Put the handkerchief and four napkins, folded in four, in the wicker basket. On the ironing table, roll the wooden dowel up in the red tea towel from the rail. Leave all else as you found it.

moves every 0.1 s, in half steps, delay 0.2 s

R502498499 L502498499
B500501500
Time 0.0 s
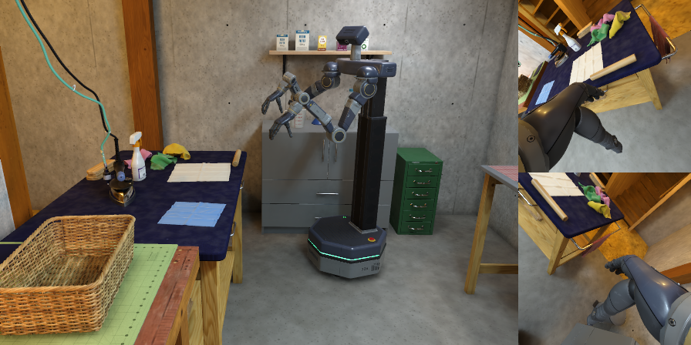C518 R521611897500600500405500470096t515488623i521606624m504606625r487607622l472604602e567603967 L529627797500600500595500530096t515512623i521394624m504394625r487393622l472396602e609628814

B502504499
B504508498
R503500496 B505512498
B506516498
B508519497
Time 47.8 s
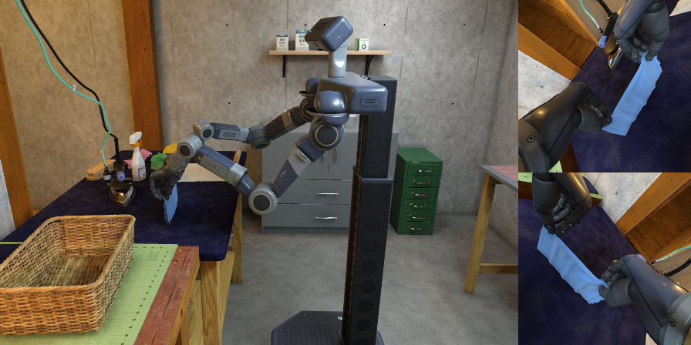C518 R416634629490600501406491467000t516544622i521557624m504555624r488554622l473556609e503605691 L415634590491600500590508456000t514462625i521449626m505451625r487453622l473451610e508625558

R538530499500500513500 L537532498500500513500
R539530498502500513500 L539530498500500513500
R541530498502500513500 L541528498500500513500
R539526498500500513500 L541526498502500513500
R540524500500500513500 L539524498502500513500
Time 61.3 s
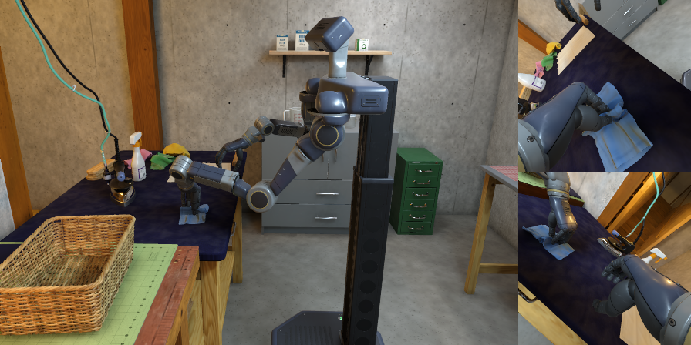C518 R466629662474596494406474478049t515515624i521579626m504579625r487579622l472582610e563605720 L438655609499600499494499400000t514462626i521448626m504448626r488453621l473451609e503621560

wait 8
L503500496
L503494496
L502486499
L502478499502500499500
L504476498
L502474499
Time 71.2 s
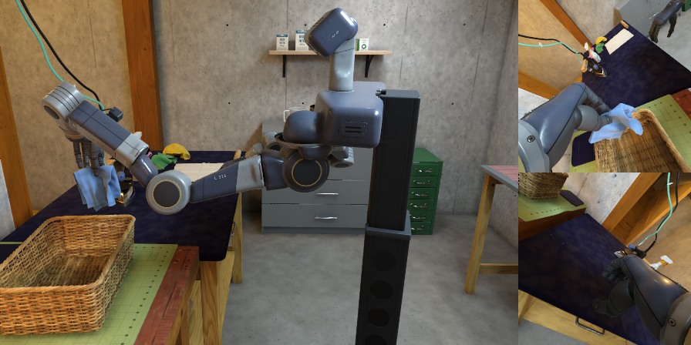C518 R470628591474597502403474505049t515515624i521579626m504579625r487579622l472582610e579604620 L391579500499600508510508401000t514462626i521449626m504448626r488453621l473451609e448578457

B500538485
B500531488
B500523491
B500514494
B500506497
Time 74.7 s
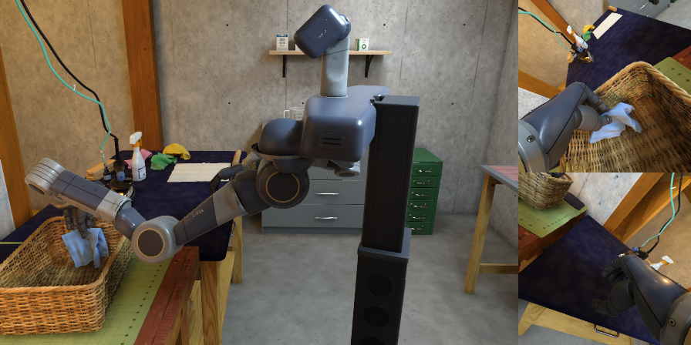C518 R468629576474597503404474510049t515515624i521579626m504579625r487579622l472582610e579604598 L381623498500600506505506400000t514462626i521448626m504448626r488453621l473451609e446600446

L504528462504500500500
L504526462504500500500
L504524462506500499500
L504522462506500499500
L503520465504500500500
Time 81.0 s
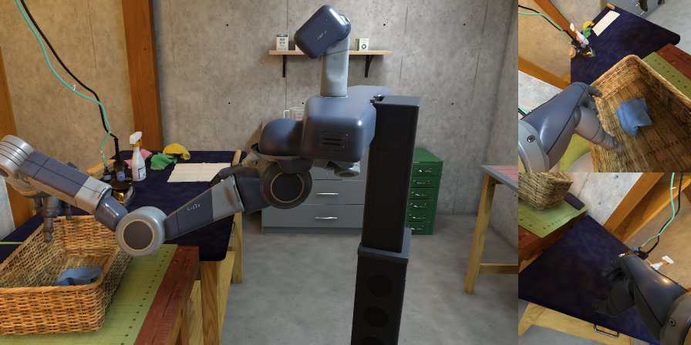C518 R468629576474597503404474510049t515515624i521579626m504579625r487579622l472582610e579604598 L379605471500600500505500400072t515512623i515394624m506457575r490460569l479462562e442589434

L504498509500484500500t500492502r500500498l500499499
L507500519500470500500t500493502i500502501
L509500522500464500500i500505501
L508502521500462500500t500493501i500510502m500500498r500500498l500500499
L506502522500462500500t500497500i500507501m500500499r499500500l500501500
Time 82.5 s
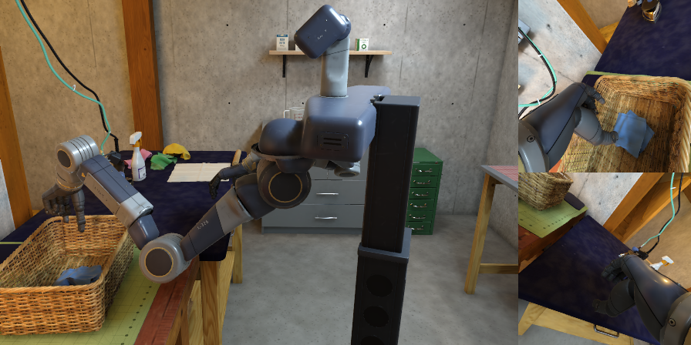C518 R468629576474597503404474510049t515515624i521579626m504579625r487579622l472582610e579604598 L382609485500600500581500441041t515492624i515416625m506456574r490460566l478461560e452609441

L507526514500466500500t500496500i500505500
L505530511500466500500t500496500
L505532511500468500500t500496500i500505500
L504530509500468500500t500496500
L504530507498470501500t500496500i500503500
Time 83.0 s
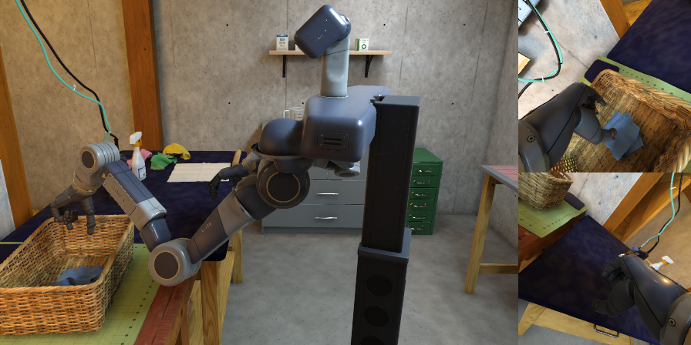C518 R468629576474597503404474510049t515515624i521579626m504579625r487579622l472582610e579604598 L383616489500600500596500471032t515487624i515423625m506456574r490460566l479461560e456614445

L503530505498480501500t500496500
L504530504t500496500i500502500
L503530501t500499500
L503530501t501495499i501507499m500500498r500500498l500500498
L504530500t500499500i500501500m500500501r500500499l501500500
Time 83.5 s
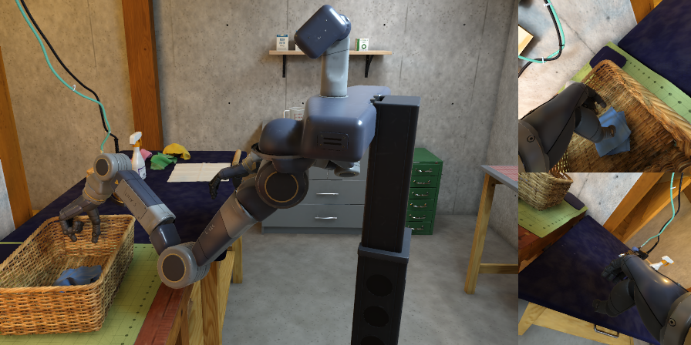C518 R468629576474597503404474510049t515515624i521579626m504579625r487579622l472582610e579604598 L383625491500600500599500489024t515481624i515426625m506457574r490460566l479461560e460618447

L503528501t500494499i500505499m500500499l500500499
L503530501t500499501i499499501m500500501r500500501l500500501
L502528499t500497500i500503500
L502516499t500501501i500499501
hold
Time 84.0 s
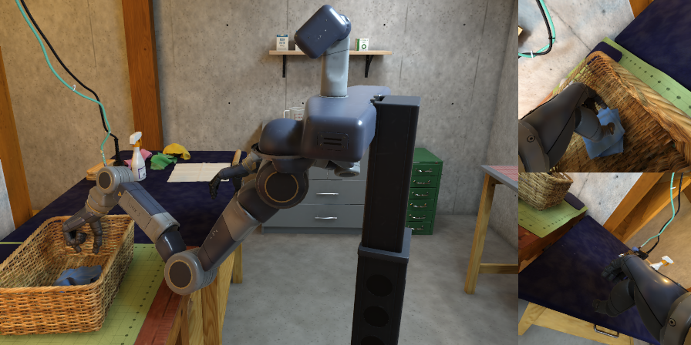C518 R468629576474597503404474510049t515515624i521579626m504579625r487579622l472582610e579604598 L383632492500600499599500488018t515477624i515430625m506457573r490460565l478461559e463620447

Lt500501500
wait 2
L503500496
L503502496500502500500t500499500
L501506497502504499500
L502510499502506499500
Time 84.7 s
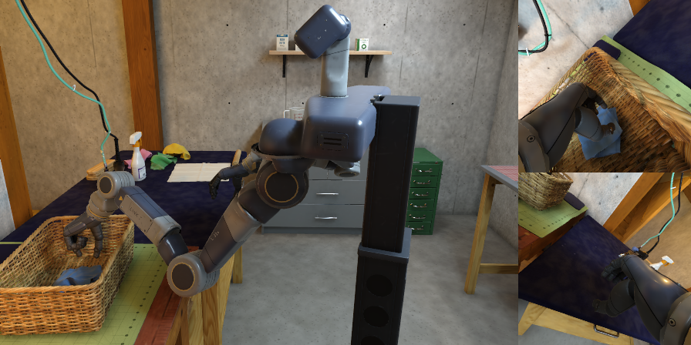C518 R468629576474597503404474510049t515515624i521579626m504579625r487579622l472582610e579604598 L384635492500600499599500488019t515477624i515429626m506457574r490460566l478461560e464621447

L502510499500506500500t500499500i500501500
L501510497500506500500
L501510497500506500500
L502510499500506500500t500499500i500502500
L502510499500508500500
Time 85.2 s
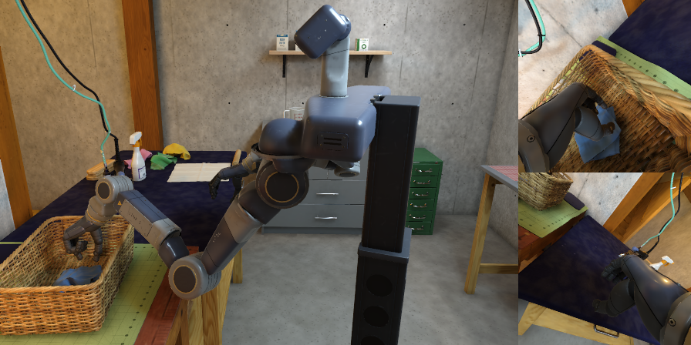C518 R468629576474597503404474510049t515515624i521579626m504579625r487579622l472582610e579604598 L383638492501600500598499482018t515476624i515430626m506457574r490460566l478461560e465622446

L502510499500508500500
L501510497
L501508497500502500500
L502506499
L504504498
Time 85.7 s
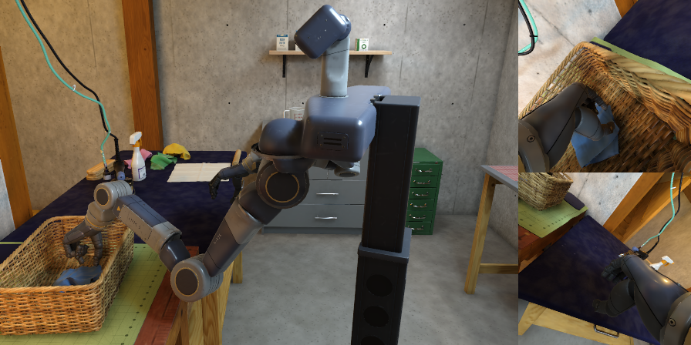C518 R468629576474597503404474510049t515515624i521579626m504579625r487579622l472582610e579604598 L383641492501600500597499477016t515475624i516431626m506457574r490460566l478461560e466623445

L504504498
L501504497
L501504497
L501504497
L502504499
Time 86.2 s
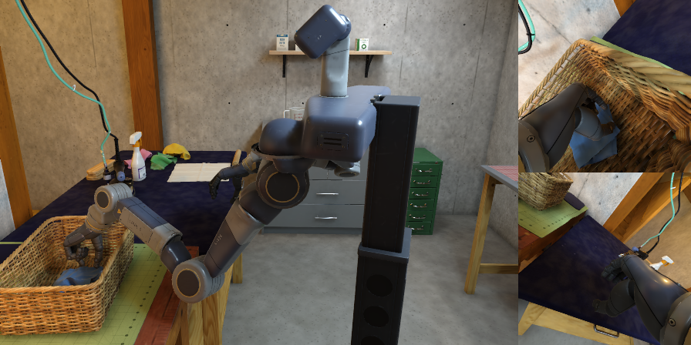C518 R468629576474597503404474510049t515515624i521579626m504579625r487579622l472582610e579604598 L384642492501600500597499477016t515475624i516431626m506457574r490460566l478461560e467624445

L502504499
L502504499
L502506499
L501510497i499500499
L501500497
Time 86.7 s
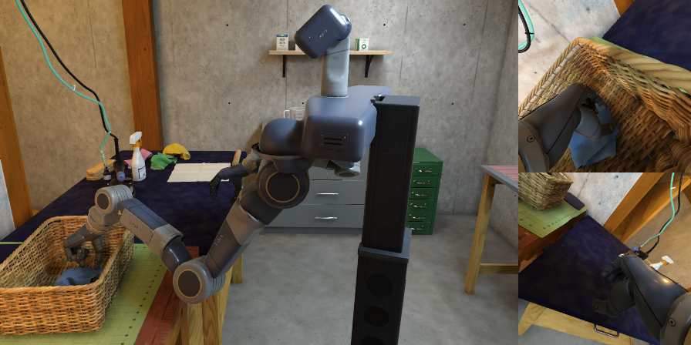C518 R468629576474597503404474510049t515515624i521579626m504579625r487579622l472582610e579604598 L384643492500600500597499477016t515475624i515431626m506457574r490460566l478461560e467624445

hold
hold
hold
hold
L502500499
hold
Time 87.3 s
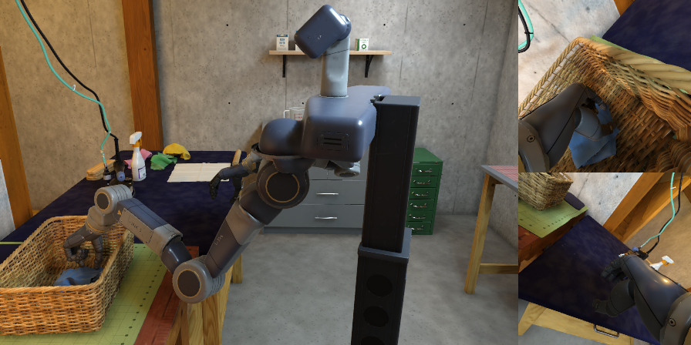C518 R468629576474597503404474510049t515515624i521579626m504579625r487579622l472582610e579604598 L384643492501600500597499477016t515475624i515432625m506457574r490460566l478461560e467624445

L502500499499500498500
L501502497500500496500
L499504498500500496500
L502504499500500496500t500503500i500496500
L502504499499498498500t500504500i500495501
Lt500505500i500493501
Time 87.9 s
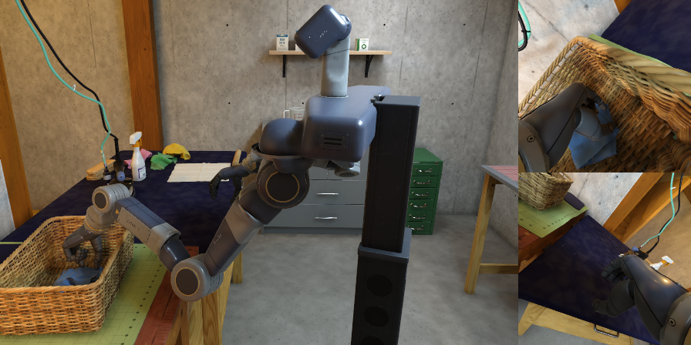C518 R468629576474597503404474510049t515515624i521579626m504579625r487579622l472582610e579604598 L383643492504600499597496477016t515476624i515432625m506457574r490460566l478461560e466623445

L502504499500496500500t501506500i500491501
Li500491501
L502506499500496500500t500504500i500489501
Li500490500
L504506498499496498500t500503500i500487500
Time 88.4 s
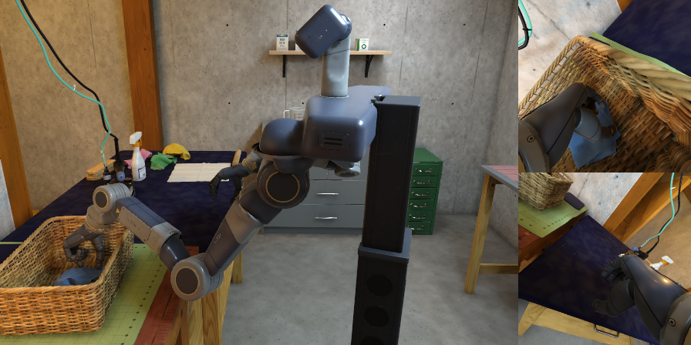C518 R468629576474597503404474510049t515515624i521579626m504579625r487579622l472582610e579604598 L383643492503600499598497481026t515483624i516426625m506457574r490460566l478461560e466623446

hold
L501506497500496500500t500505500i500488500
L501506497
L504506498499496498500t500506500i500491499
L504504498499496498500t500506500i500493499
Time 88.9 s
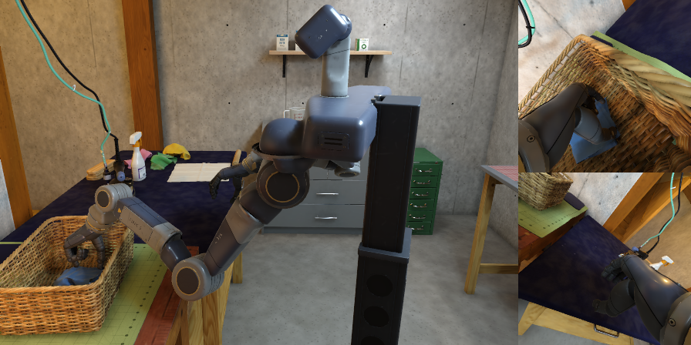C518 R468629576474597503404474510049t515515624i521579626m504579625r487579622l472582610e579604598 L383643492502600500599498484038t515487624i515412625m506457574r490460566l478461560e466623446

L501504497500496500500t500506500i500494499
Li500497500
Li500499501
Lt500502500i500501501
Lt500501500
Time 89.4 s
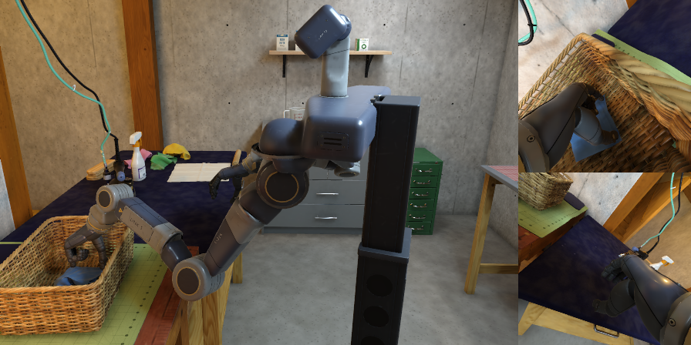C518 R468629576474597503404474510049t515515624i521579626m504579625r487579622l472582610e579604598 L383644492502600499599498486047t515493624i515406625m506457574r490460566l478461560e467624446

Lt500493500i500509501m500500499r500500499l501500499
Lt500487500i500516501m500500497r500500497l501500497
L504496498t501485499i501519500
L504488498500504500500t501488499i501515499m500500497r500500497
L501480497501508502500t501491499i501510499m500500497r500500497l501500498
L499474498501508502500t499507501i499496500m500500503r500500502l500500502
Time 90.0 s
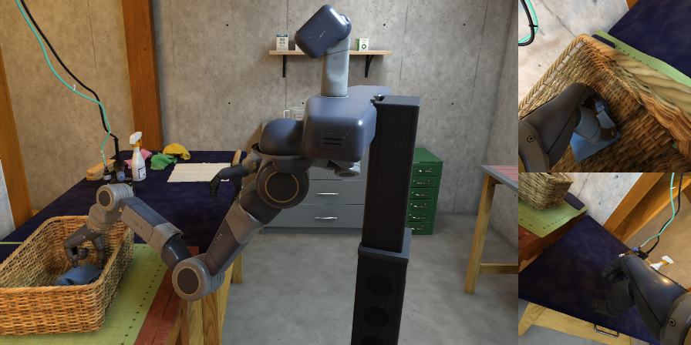C518 R468629576474597503404474510049t515515624i521579626m504579625r487579622l472582610e579604598 L384643492502600499599498486027t516481624i516422626m506457571r490460563l479461557e466623446

L499474498500506500500t499516501i499486501r500500502l500500502
L499478498500506500500i499486500
Lr500500502l500500502
hold
Lt500499500i500502500
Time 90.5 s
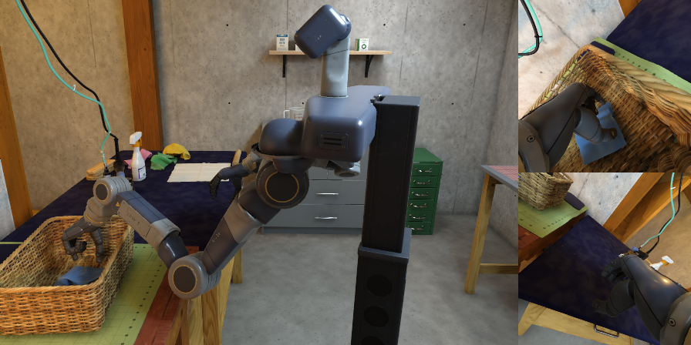C518 R468629576474597503404474510049t515515624i521579626m504579625r487579622l472582610e579604598 L383637492501600500598499479041t515491625i515414626m506457574r490460564l479461558e464622446

L501492497500506500500
L501480493501516502500r500499500
L499472489501520502500
L498472487500522500500
L496474488500522500500
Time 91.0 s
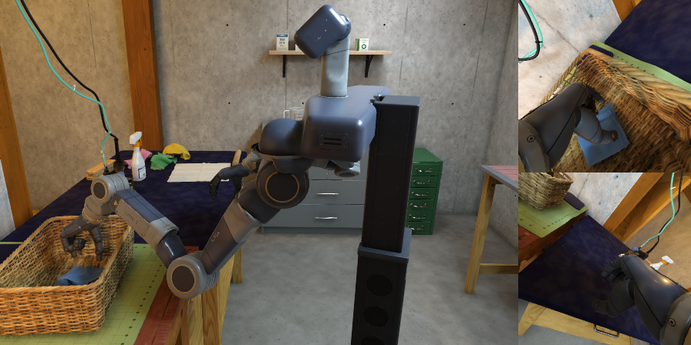C518 R468629576474597503404474510049t515515624i521579626m504579625r487579622l472582610e579604598 L383634491500600500596500472041t515491625i515415625m506457574r490460566l479461560e463621444

L496476488501522502500
L496474487501524502500
L496474487502528499500
L493476486502530499500
L490476485500532500500
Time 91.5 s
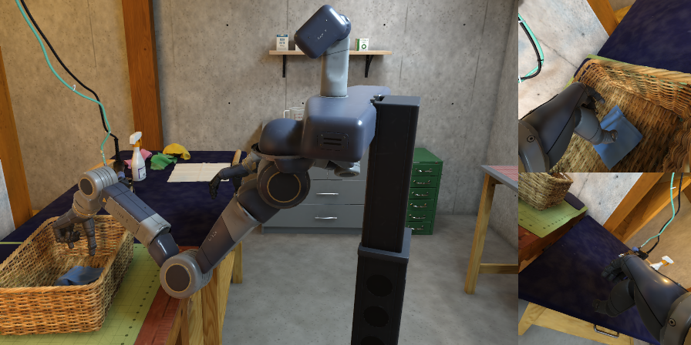C518 R468629576474597503404474510049t515515624i521579626m504579625r487579622l472582610e579604598 L381627488500600500587500451041t515491625i515415625m506457574r490460566l479461560e459617441

L489476483500532500500
L489476483500530500500
L488476484500530500500
L485476483500532500500
L484478481500532500500
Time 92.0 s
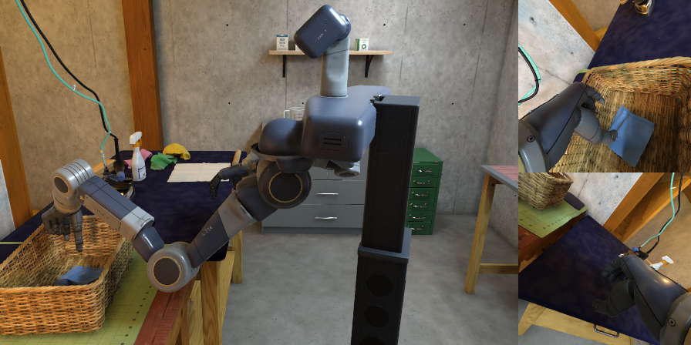C518 R468629576474597503404474510049t515515624i521579626m504579625r487579622l472582610e579604598 L378621484500600500568500427041t515491625i515415625m506457574r490460566l479461560e453610438

L484480481500530500500
L488484486500522500500
hold
hold
hold
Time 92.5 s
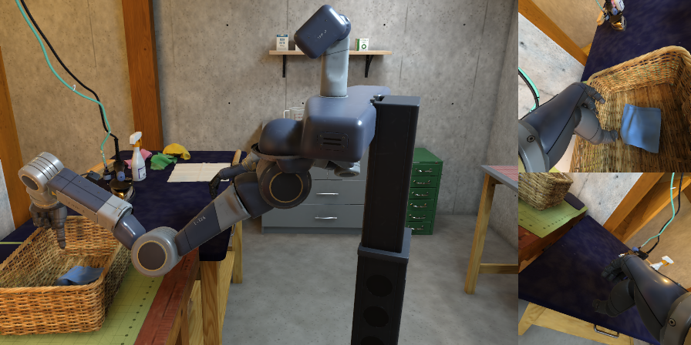C518 R468629576474597503404474510049t515515624i521579626m504579625r487579622l472582610e579604598 L374616480500600500547500412041t515491625i515415625m506457574r490460566l479461560e448601437

hold
R502494499 L502492499
R502480499e496482502 L502480499e498480496
R502464499e496464502 L502464499e499462498
R504452498e496456502 L502452499e498454501
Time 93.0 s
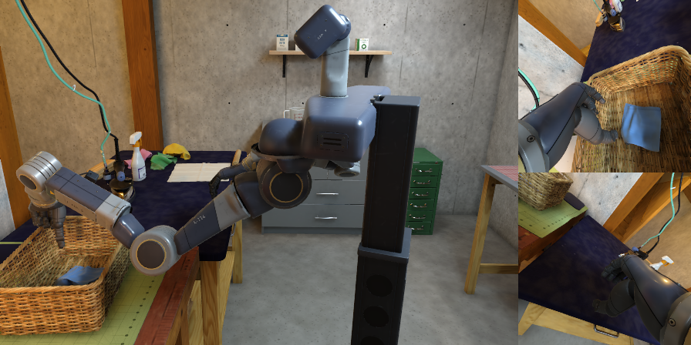C518 R468628576474597503404474510049t515515624i521579626m504579625r487579622l472582610e579603599 L374615480500600500548500412041t515491625i515415625m506457574r490460566l479461560e447600437

R504450498e496456504 L504450498e496454502
R502458499e495460503 L504456498e498458501
R500466500e497464499 L502464499e500462500
R501478497e500472496 L502478499e503470501
hold
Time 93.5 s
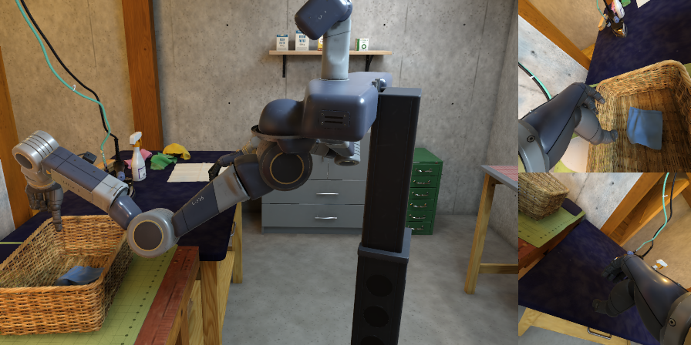C518 R468615576474597503404474510049t515515624i521579626m504579625r487579622l472582610e578591599 L374603480500600500548500412041t515491625i515415625m506457574r490460566l479461560e447588437

hold
hold
hold
hold
Lt500501500i500499500m500500501
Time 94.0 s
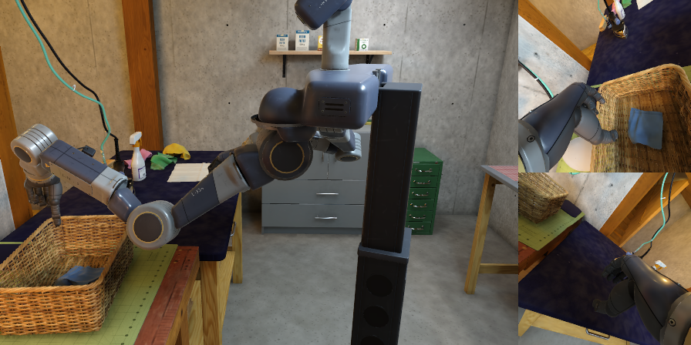C518 R468614576474597503404474510049t515515624i521579626m504579625r487579622l472582610e579589598 L374601480500600500548500412041t515491625i515415625m506457574r490460566l479461560e448587437

Lt500504501i501494501m500499510r500501503
Lt500512501i503487501m498488533r499500522l502504511
Lt500517499i505483499m498466546r497478548l499493535
Lt500516498i505486498m498446539r497442551l495462547
Lm500450519r498440533l491438533
Lm500471503r500455508l493447510
Lm500486500r500481498l498470495
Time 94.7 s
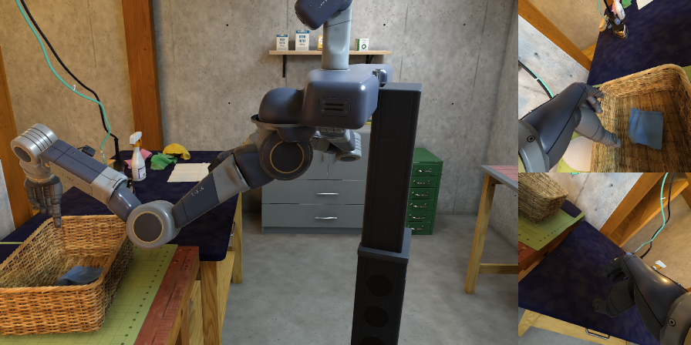C518 R468614576474597503404474510049t515515624i521579626m504579625r487579622l472582610e579589598 L374601480500600500548500412088t515509624i520396625m504416625r487425621l476443604e448587437

Lt500501500m500494500r500491498l501489495
Ll501494497
Lr500498500l500496498
Lt500497501i500501500m500503499r500502500l500500501
R498500501499500498500 L517496507501498502500m500503500r500503500l500501501
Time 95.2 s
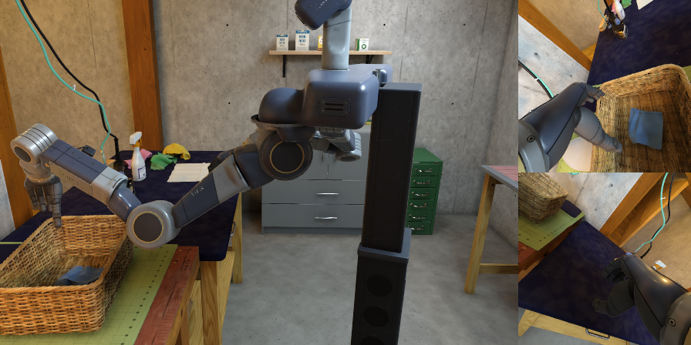C518 R468614576474597503404474510049t515515624i521579626m504579625r487579622l472582610e579589598 L374601480500600500548500412096t515513623i521396625m504394626r487393621l472398603e448587437

R491502504500500496500 L537492522503494501500t500496501m500501500r500501500l500501500
R487502506500500496500 L550492529502490499500t500495501m500501500r500504500l500501501
R487502506499502494500 L553492532499488498500t500491502i500499500m500502500r500506500l500503502
R487502506499502494500 L552492533500488500500t500496500m500504500r500504500l499500500
R487502506500500496500 L551494531500490500500t500497500i501501499m500505500r500504500l500502501
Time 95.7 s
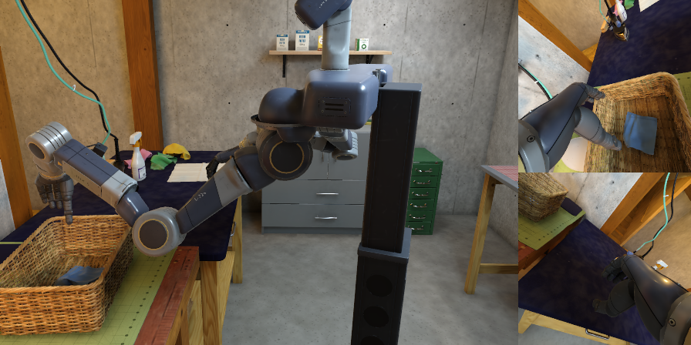C518 R466614577477597503403477510049t515515624i521579626m504579625r487579622l472582610e576589600 L380600484500600501552501414094t515508624i520401626m504396625r487396621l472398604e451592437

R487504506499500494500 L548494530500490500500t500498499i501505499m500505500r500505500l500504502
R487502504499500494500 L546496531500490500500t500497500i500503499m500505500
R487502504500500496500 L546500531500488500500t500496500i500503499m500505500r500505500l500503501
R489502505500500496500 L546500531500488500500t500498500i500501500m500501500r500505500l500504501
R489502505499502494500 L545500532502488499500t500494500i500504500m500501500l500503501
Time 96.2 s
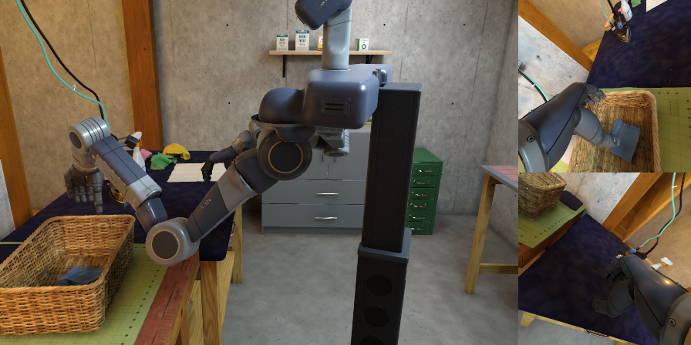C518 R462615579484599502402484511049t515515624i521579626m504579625r487579622l472582610e567586604 L395599494499600500562501421082t515501624i521404625m504404625r488405621l472404607e457600441

R487502504499502494500 L542502531501486497500t500496500i500505500m500504500r500503500l500502501
R487502504499500494500 L542504531499486498500t500496500i500506500m500505500r500503500l500502501
R487502506500500496500 L541504529500486500500t500497500i500505500m500505500r500503500l500503501
R487502504500500496500 L541506529500486500500t500497500i500504500m500505500r500504500l500503501
R487502504499500494500 L542508531500486500500t500498500i500502500m500501500r500505500l500503501
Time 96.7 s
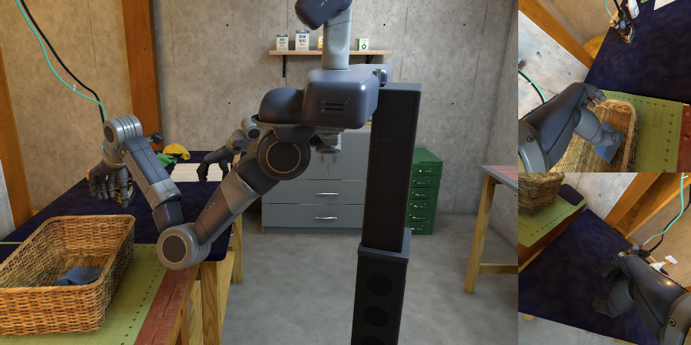C518 R458616581490599501401489512049t515515624i521579626m504579625r487579622l472582610e561584607 L407599503500600501572501430070t515495624i521411625m504409625r488411621l472409608e462604446

R487502506499502494500 L539508530500486500500t500493500i500504500m500502500l500503500
R487502504500502496500 L537510531500488500500t500499500i500501500r500504500l500504500
R487502504500500496500 L537512531500488500500t500495500i500504500m500503500l500503500
R487502504499500494500 L537514529500486500500i500504500m500504500r500503500l500503500
R487502504499500494500 L535514530500486500500t500496500i500505500m500505500r500503500l500503500
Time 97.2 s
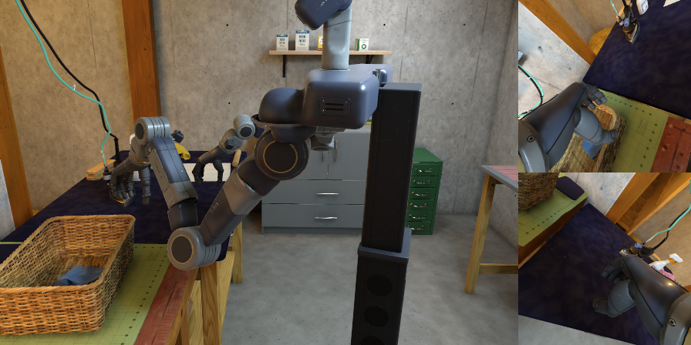C518 R454618583495600501401495513049t515515624i521579626m504579625r487579622l472582610e554582608 L417602512499600501580501440061t515490624i521415625m504413625r488417621l472415609e466608451

R487502504499502494500 L535516530500486500500m500505500
R492502502 L526512521500490500500t500501500i500501500m500501500
L511504508t500496500i500503500m500501500
Lt500501500i500500501
R501498497 Lt500494500i500503500m500502500
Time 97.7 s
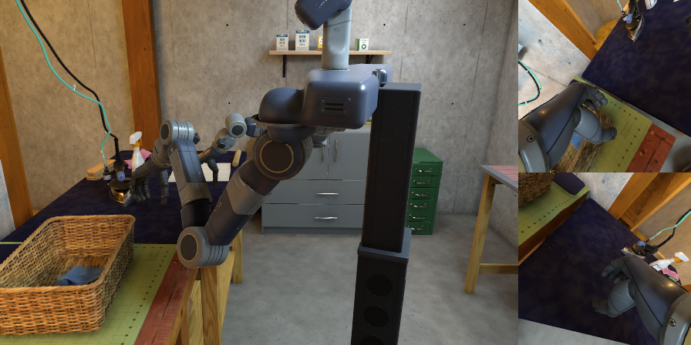C518 R451619585500600500401500514049t515515624i521579626m504579625r487579622l472582610e550581609 L425606520499600500587501450053t515487624i521420625m504418625r488420621l472418609e469609454

Lt500501500i500499500m500503500
Lm500502500
Lt500502500
L500498496
hold
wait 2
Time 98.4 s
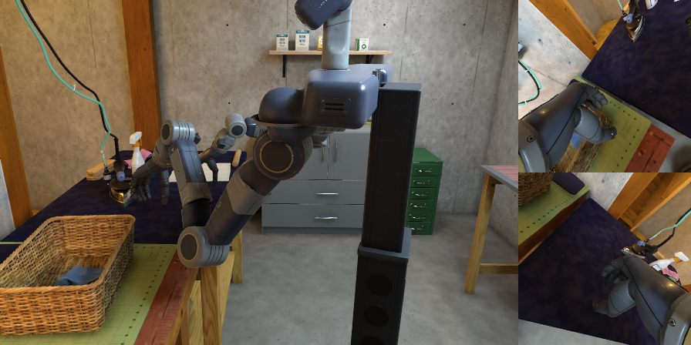C518 R451619585500600500401500514049t515515624i521579626m504579625r487579622l472582610e550581609 L425606520500600500586501450050t515486624i521421625m504420625r488420621l472418609e469609454

B500497501
B501490504
B503479507
B504469510
B505461513
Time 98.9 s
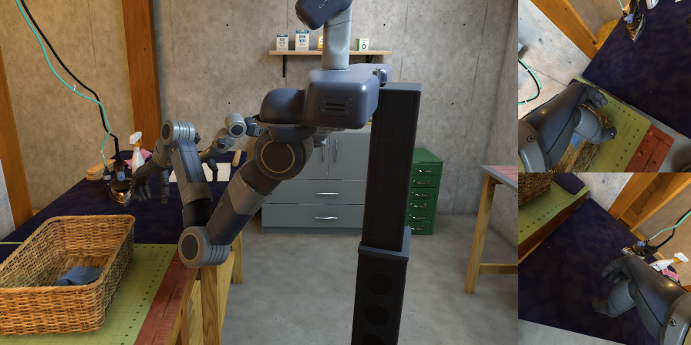C518 R451618586500600500401500513049t515515624i521579626m504579625r487579622l472582610e550581611 L425606520500600501587501451050t515486624i521421625m504420625r488420621l472418609e469609456

B506454515
B507448517
B507444519
B507442520
L502500499 B507441520
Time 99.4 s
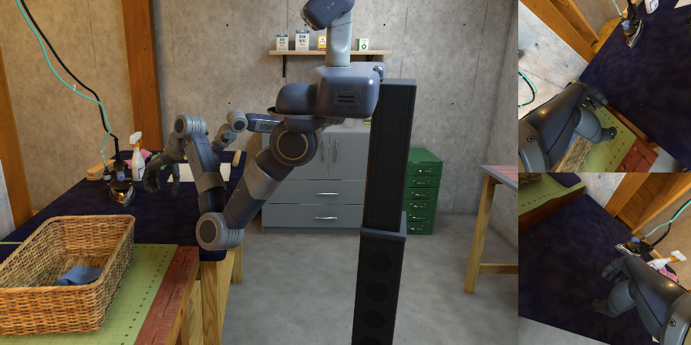C518 R451618605500600500400500507049t515515624i521579626m504579625r487579622l472582610e548581633 L429606538499600500590501455050t515486624i521421625m504420625r488420621l472418609e476609474

B508443520
B507446518
B506451516
B505457514
B505465512
